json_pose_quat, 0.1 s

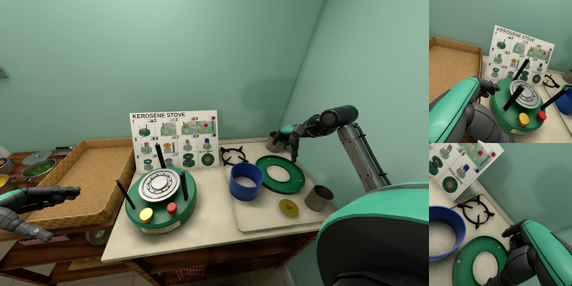R 387 -459 221, 0 -6 -100, 100 -3 0, 64, tips 15 -7 125, 15 100 125, 6 43 74, -10 41 66, -21 39 59. L 400 219 241, -15 -79 -59, -99 11 10, 96, tips 15 12 123, 21 -106 124, 4 -106 125, -13 -107 122, -28 -104 102. Base. Head -23 35. Camera 108 -35 579, 72 -33 -61, -40 -92 2
{"right": {"position": [0.387, -0.459, 0.221], "rotation": [0.020, 0.718, 0.695, -0.023], "gripper": 0.064, "thumb": [0.015, -0.007, 0.125], "index": [0.015, 0.100, 0.125], "middle": [0.006, 0.043, 0.074], "ring": [-0.010, 0.041, 0.066], "little": [-0.021, 0.039, 0.059]}, "left": {"position": [0.400, 0.219, 0.241], "rotation": [0.366, 0.612, -0.649, 0.267], "gripper": 0.096, "thumb": [0.015, 0.012, 0.123], "index": [0.021, -0.106, 0.124], "middle": [0.004, -0.106, 0.125], "ring": [-0.013, -0.107, 0.122], "little": [-0.028, -0.104, 0.102]}, "base": [0.000, 0.000, 0.000], "head": [-0.409, 0.603]}

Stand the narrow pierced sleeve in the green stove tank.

{"right": {"position": [0.351, -0.495, 0.200], "rotation": [0.012, 0.751, 0.660, -0.023], "gripper": 0.063, "thumb": [0.015, -0.006, 0.124], "middle": [0.006, 0.044, 0.073]}}
